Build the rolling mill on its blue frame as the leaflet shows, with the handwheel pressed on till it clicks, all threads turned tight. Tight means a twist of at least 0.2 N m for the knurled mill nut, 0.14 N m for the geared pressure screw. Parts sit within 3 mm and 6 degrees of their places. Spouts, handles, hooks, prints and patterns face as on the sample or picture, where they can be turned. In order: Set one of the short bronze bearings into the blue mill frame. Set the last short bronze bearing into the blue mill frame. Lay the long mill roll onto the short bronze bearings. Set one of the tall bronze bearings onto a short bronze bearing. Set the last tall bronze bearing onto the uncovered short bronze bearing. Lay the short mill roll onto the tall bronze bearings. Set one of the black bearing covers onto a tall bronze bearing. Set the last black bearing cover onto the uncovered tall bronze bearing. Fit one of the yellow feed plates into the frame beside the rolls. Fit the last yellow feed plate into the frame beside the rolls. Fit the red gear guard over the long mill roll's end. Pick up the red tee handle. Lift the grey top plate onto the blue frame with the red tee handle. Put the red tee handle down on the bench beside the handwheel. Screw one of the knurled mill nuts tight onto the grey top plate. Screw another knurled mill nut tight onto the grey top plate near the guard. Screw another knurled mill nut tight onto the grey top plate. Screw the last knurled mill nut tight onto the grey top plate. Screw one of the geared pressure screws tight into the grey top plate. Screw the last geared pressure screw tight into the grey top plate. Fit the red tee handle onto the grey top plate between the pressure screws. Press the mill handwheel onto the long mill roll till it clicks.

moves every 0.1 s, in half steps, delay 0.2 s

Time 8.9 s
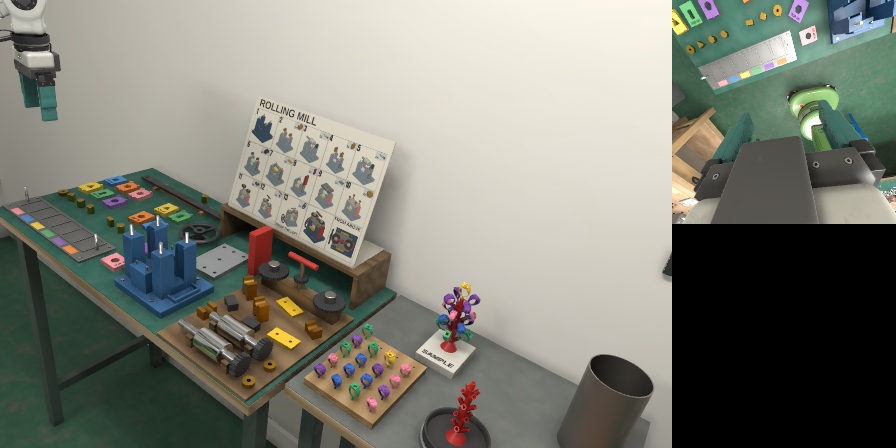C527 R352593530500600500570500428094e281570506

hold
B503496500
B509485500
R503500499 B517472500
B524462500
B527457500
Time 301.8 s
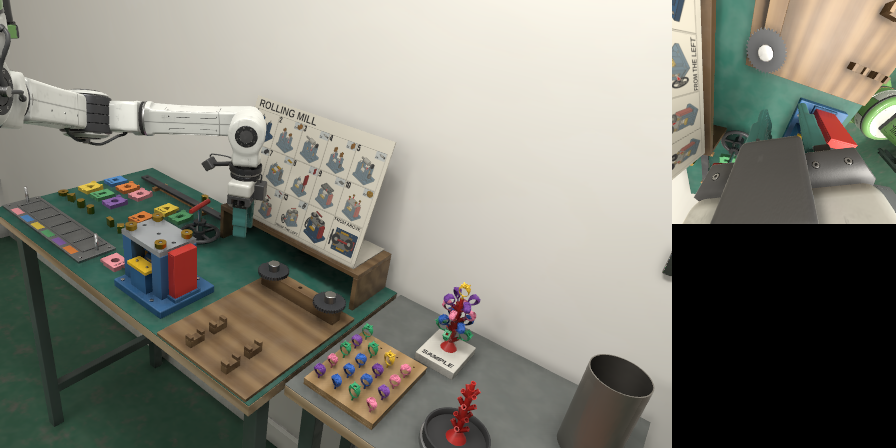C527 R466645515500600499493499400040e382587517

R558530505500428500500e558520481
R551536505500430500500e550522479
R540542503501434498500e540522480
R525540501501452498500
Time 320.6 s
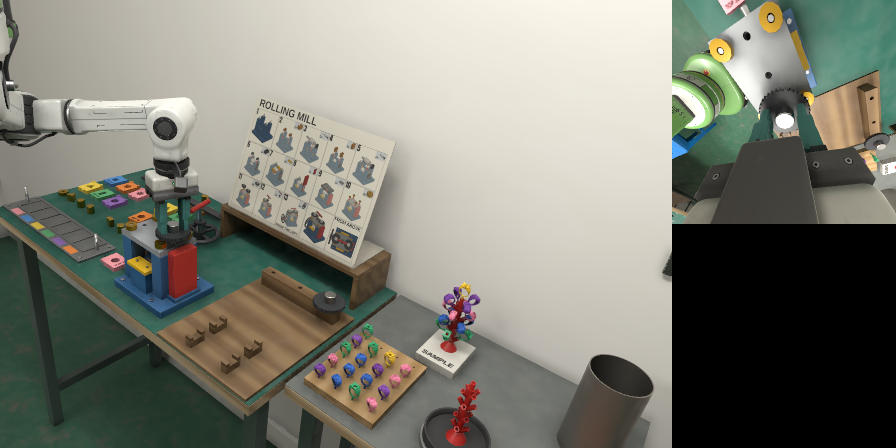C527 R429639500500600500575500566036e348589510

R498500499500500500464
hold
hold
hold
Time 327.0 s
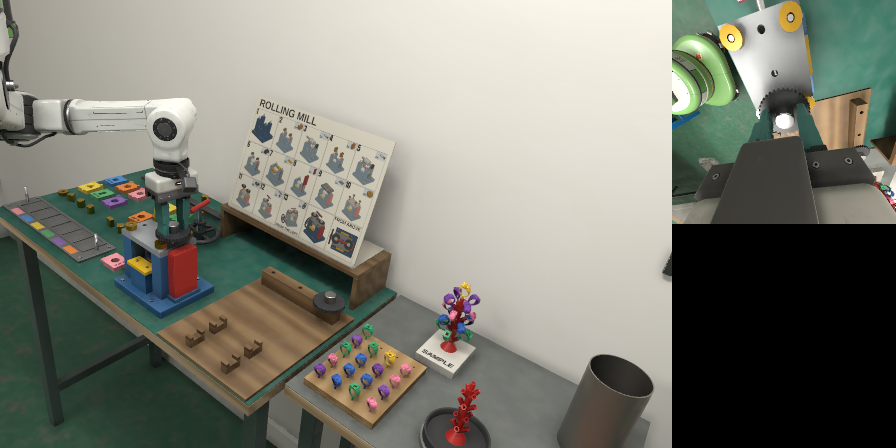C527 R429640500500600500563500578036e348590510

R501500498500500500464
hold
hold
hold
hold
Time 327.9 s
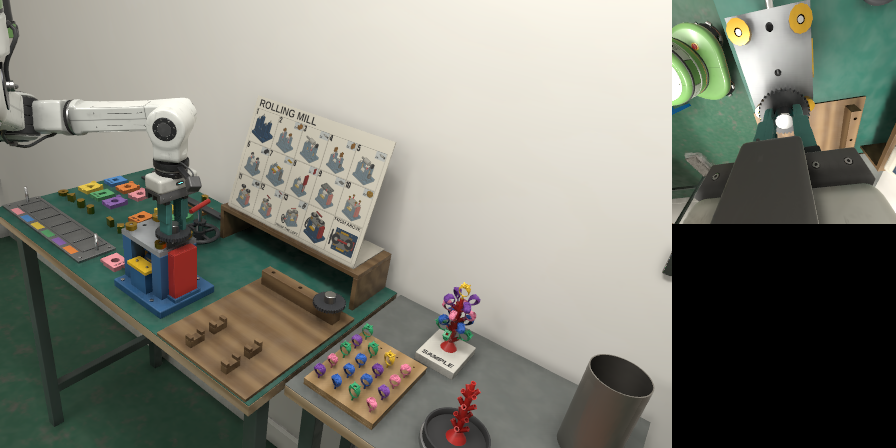C527 R430639500500600501560499580026e348590510

hold
R498498499499546502500e498474511
R498498499499592502500
R498500499499610502500
R498500499499610502500e503456518
R498500499499612502500
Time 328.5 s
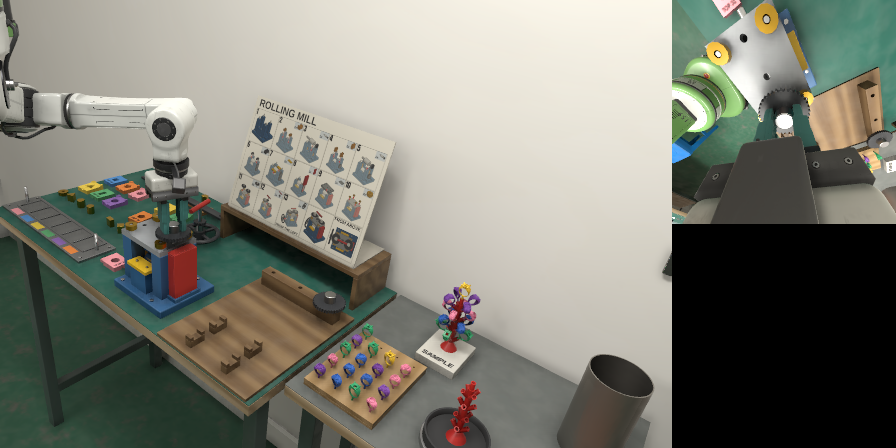C527 R430639500500600500588499548026e348586512

R498500499501612503500
R498500499501612503500e505460515
R498500499501610503500
R498500499501610503500e509462512
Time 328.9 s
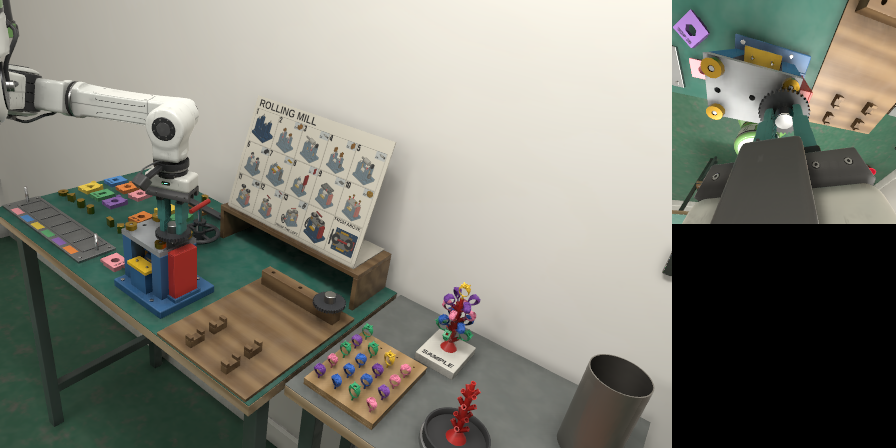C527 R430640500501600500595499468026e348577515

R498500499502612501500
R498500499502612501500e510460511
R498500499502612501500e509470508
R497500501502612501500e500500500
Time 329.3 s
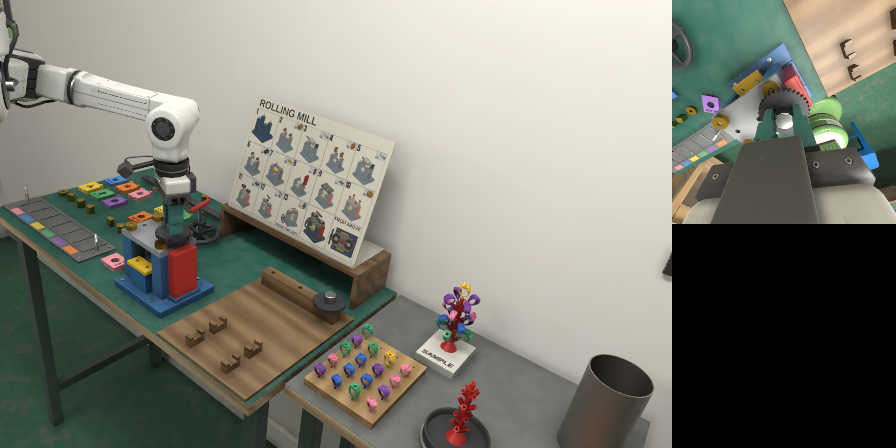C527 R430640500501600500532499405026e350568517

R497500501502610501500
R497500501502610501500e498506499
R497500501502612501500e498506499
R497500501502612501500
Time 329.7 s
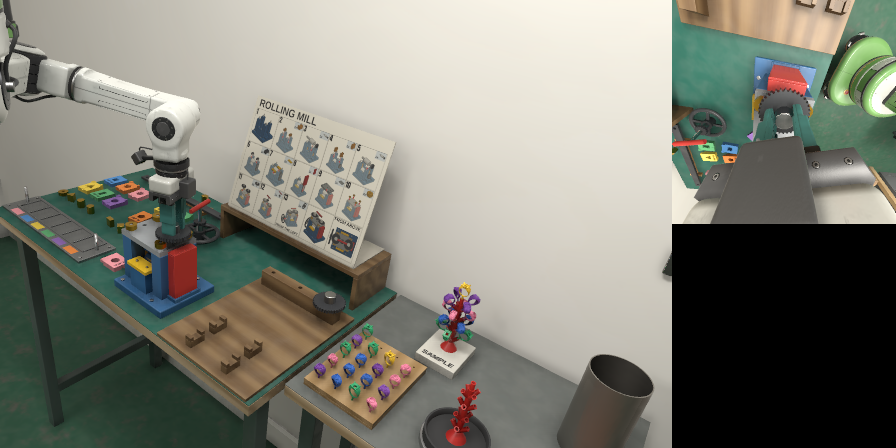C527 R430640500500600499452499412026e350567518

R497500501502612501500e502496501
R497500501503610499500e497504498
R497500501503604499500
R497500501503580499500
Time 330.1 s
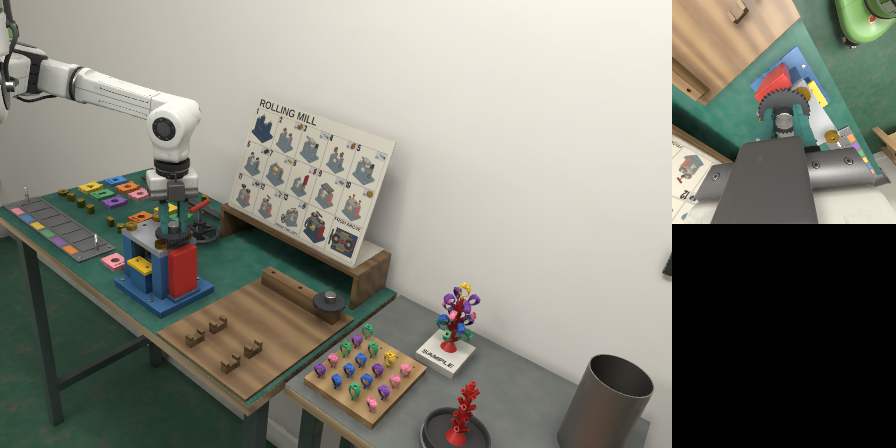C527 R430640500500600499406500466026e350567518

R497500501500550500500
R497500501500534500500e495510497
R497500501500532500500e492526493
R497500501500532500500
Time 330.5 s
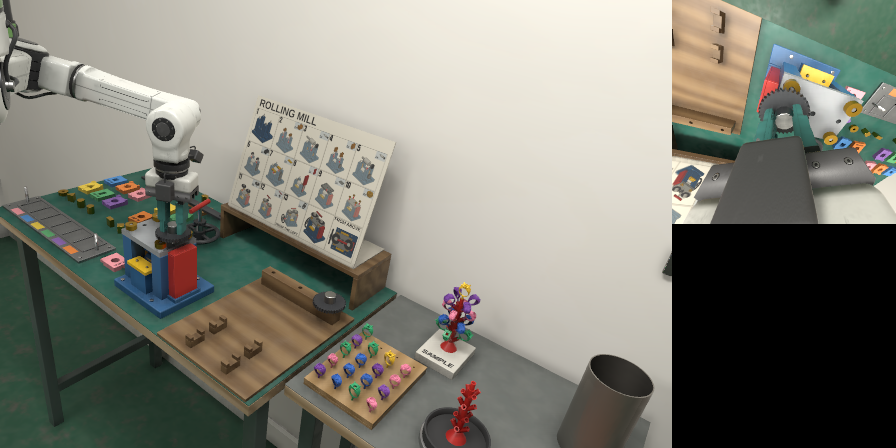C527 R430640500500600500401500517026e351565518

R497498501500532500500
R497498501500524500500
R497498501500516500500
R500500500500496500500
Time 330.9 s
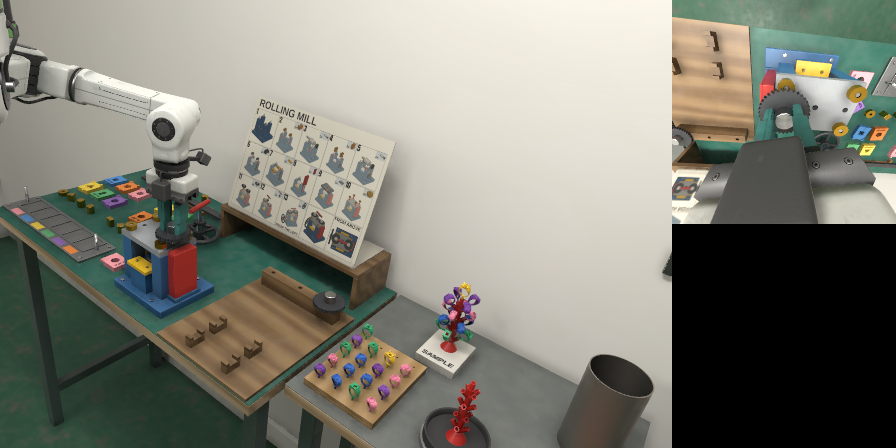C527 R430640500500600500408500540026e350567518

hold
hold
hold
hold
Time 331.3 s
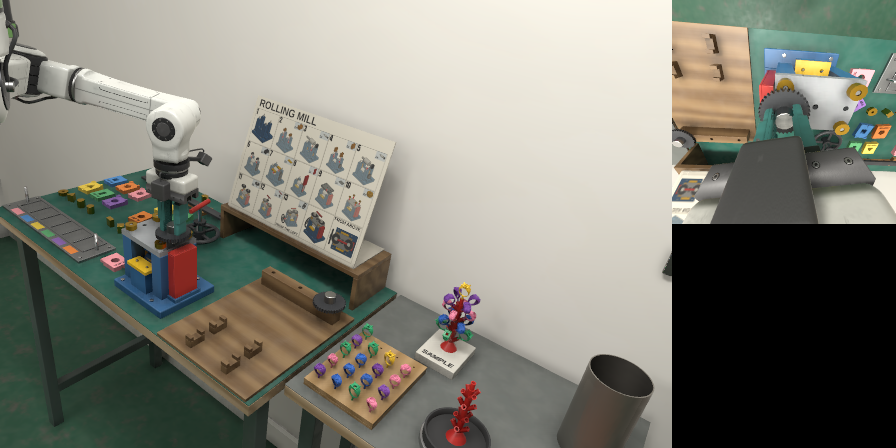C527 R430640500500600500408500539026e350568518

R500500500500514500500
R500500500500528500510
R500500500500522500500
hold
hold
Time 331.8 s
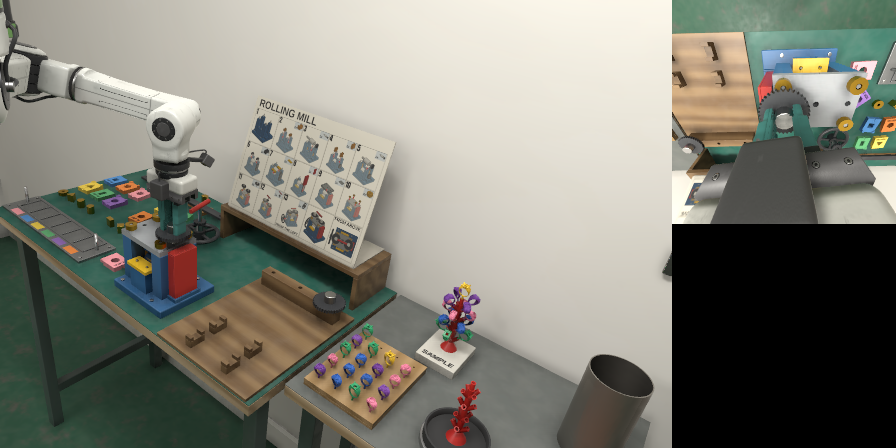C527 R430640500500600500413500549026e350567518

R500498500500502500500
hold
R500496500
R498482499
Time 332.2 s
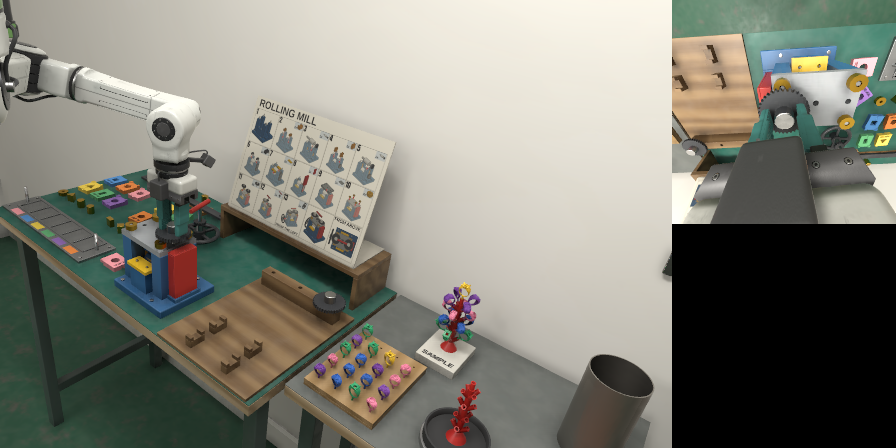C527 R430640500500600500414500551036e350567518

R504466498500496500500e502494501
R521464496500482500500e520500505
R544472496500462500500e542506512
R567484494500444500500
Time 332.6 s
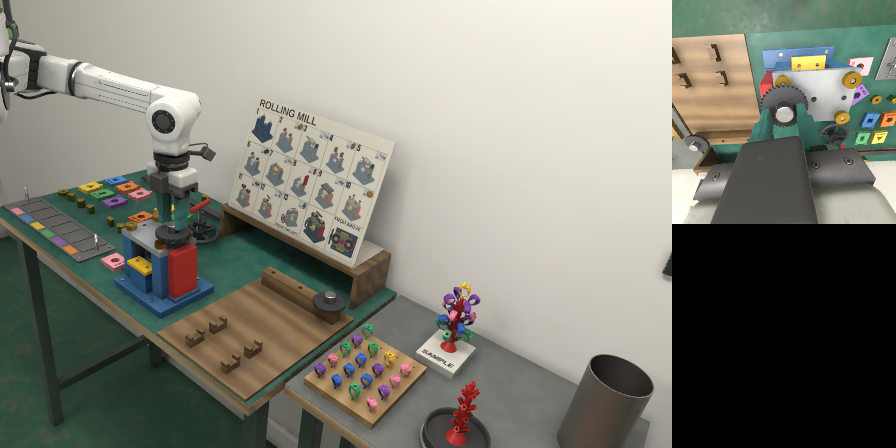C527 R431634500500600500411500546036e351566518

R582496491500434500504
R590504491500430500500
R590506491500428500500
R590508491500428500500
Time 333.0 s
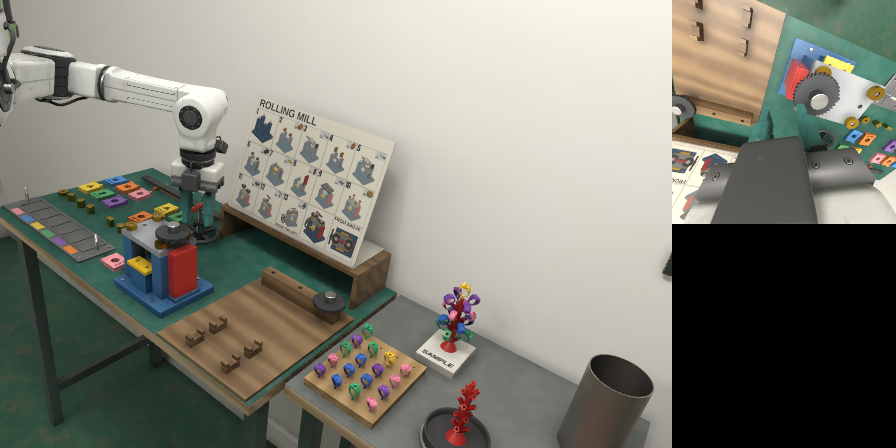C527 R445632498500600500400500509036e363568521

R590512491501428498500e590518494
R590514491503428499500e588516490
R590514491501428498500e588514486
R590516491500428500500
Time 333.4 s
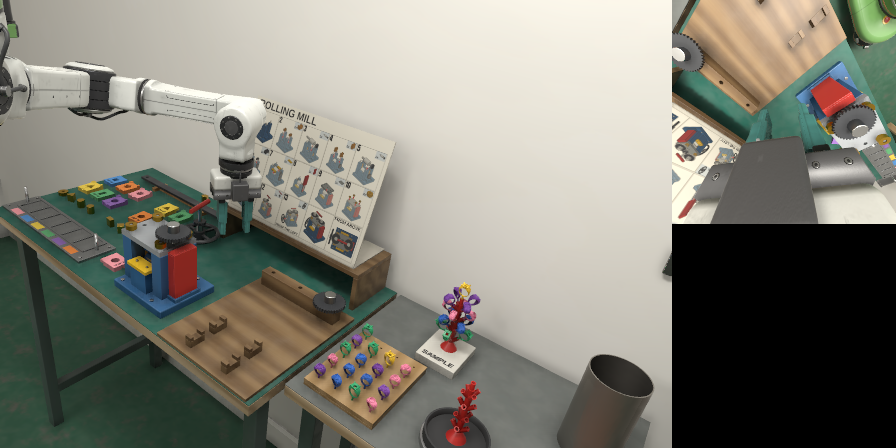C527 R467635496500600500413500451040e388574520

R589518493500428500500
R587522492501428498500
R587522492501428498500
R585526491501428498500
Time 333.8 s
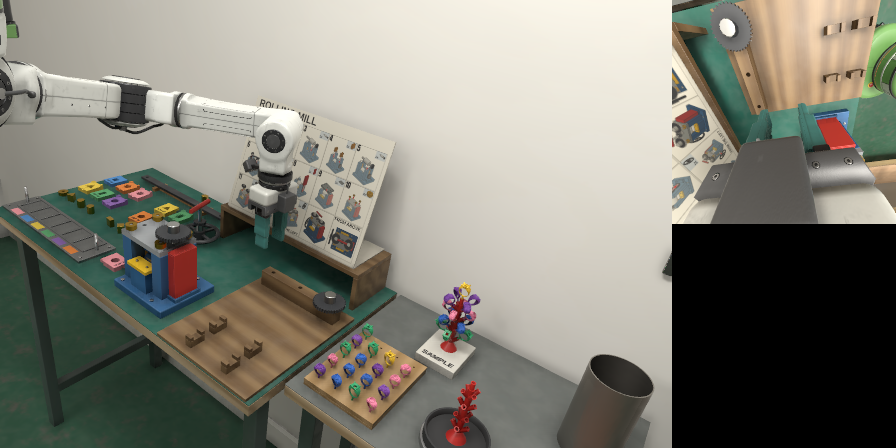C527 R486639495500600499451499413040e406578515

R585528491501428498500e578510461
R584532492501428498500e578506456
R580536495501430498500
R571546494501432498500
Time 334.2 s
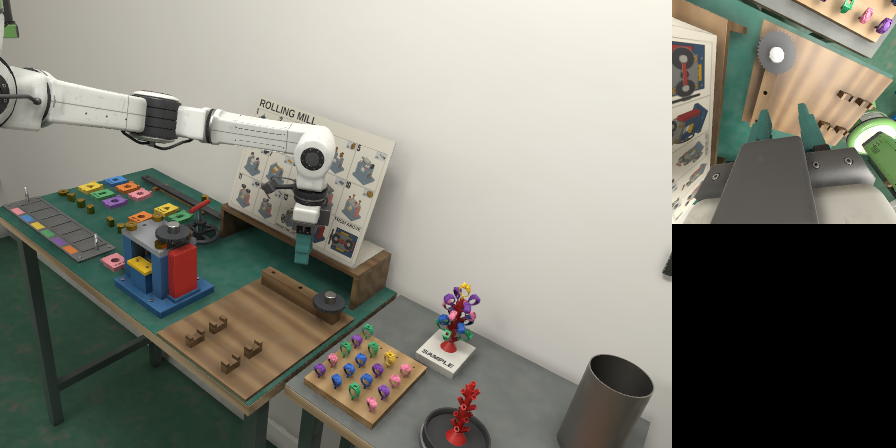C527 R502644493500600500495500400040e419581508

R559552496501436498500
R537550497501452498500
R516540500501472498500
R506522501
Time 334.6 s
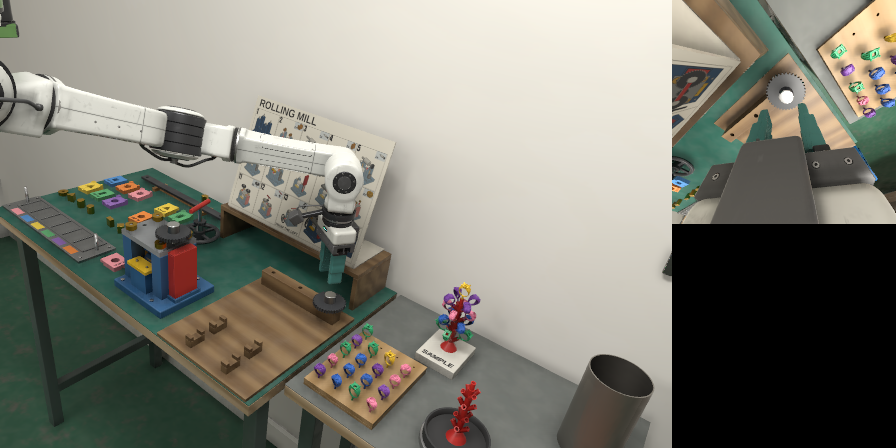C527 R516655492500600500542500409040e434584497

R502508501500498500500
hold
hold
hold
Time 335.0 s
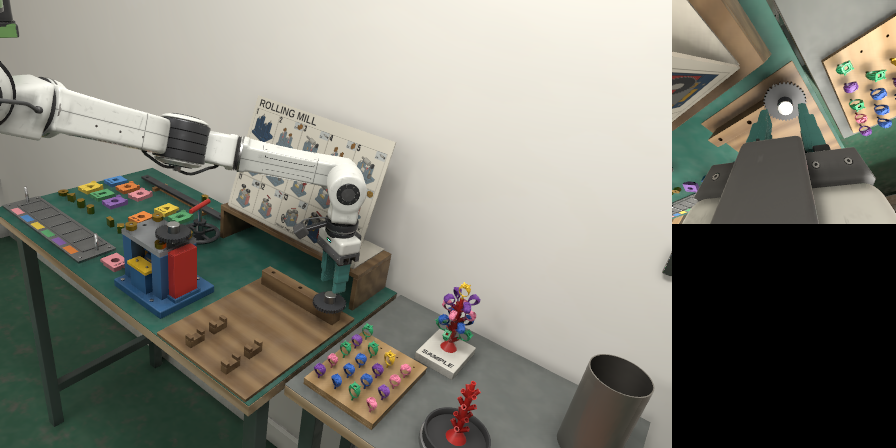C527 R518659492500600500550500413040e436586494

R497518498
R496540495
R496548495
R498540499
R500522500501500498500
